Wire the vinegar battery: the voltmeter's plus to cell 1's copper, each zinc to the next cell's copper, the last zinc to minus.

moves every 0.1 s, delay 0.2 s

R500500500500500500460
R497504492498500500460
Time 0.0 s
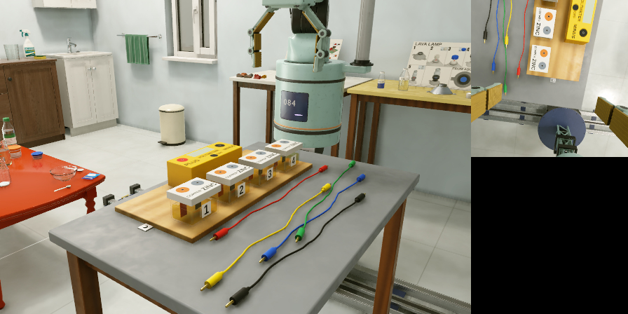C519 R536532527500600500419500559176e555354597

R491509478494501499460
R485515464491502498460
R482517456489503498460
R481518451487503499460
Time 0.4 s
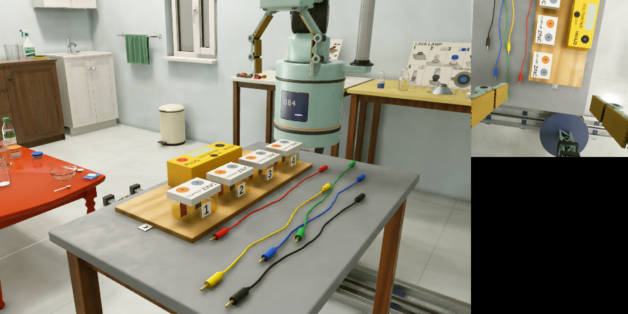C519 R533536519501600493420505559146e552357593

R480518450486503500460
R480517450486503502460
R481517449486503503460
R481517449487503504460
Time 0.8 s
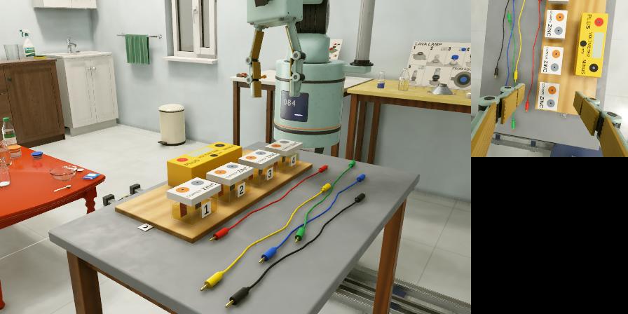C519 R526542501502598480422514561096e547363585

R480518449488503506460
R482517449488503507470
R483516449489502509500
R483516448490503510500
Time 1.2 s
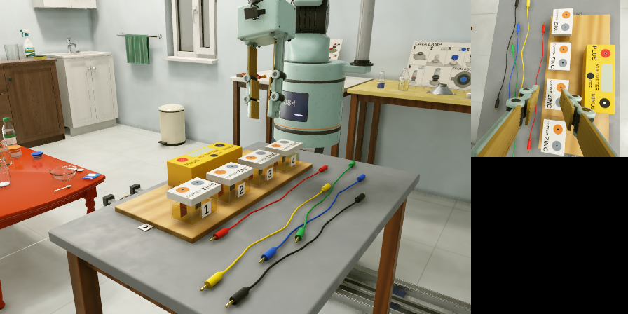C519 R517551478495593464424520561031e542374571

R484515445491503510500
R484515445492503511500
R483515446493504512500
R484515446494505513500
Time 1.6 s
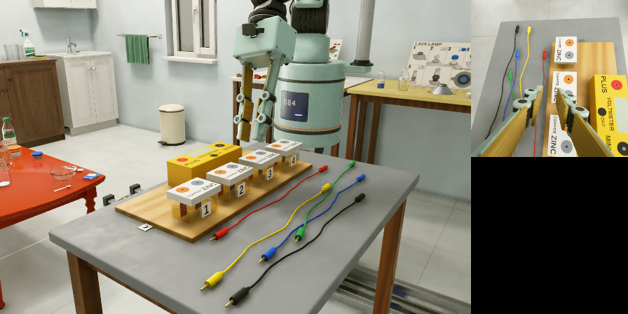C519 R509560458482587454423517562030e542387558

R484517446494505513500
R484520448494505513500
R485521449494505514500
R487522455495505513500
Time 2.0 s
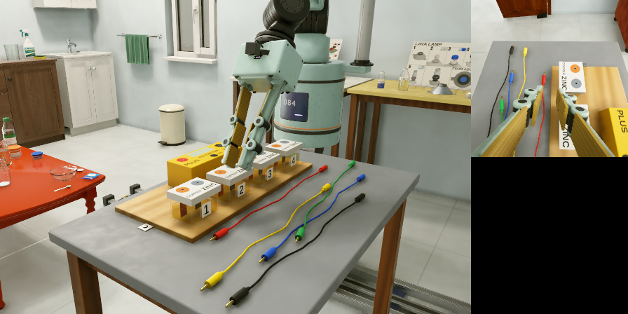C519 R502568436466580451425509566030e546403544

R490523464496505512500
R493517477496504509500
R498508489
hold
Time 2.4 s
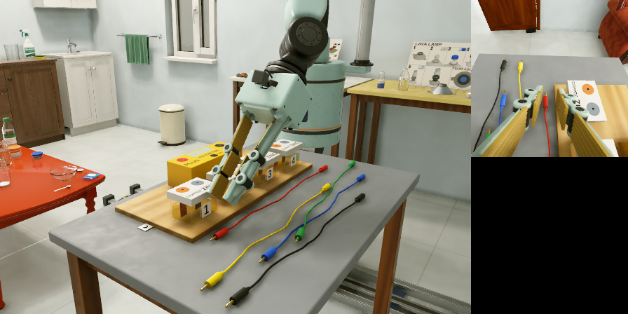C519 R498576422453573451429501570030e550417534

R500499500
hold
hold
R500514499500502500491
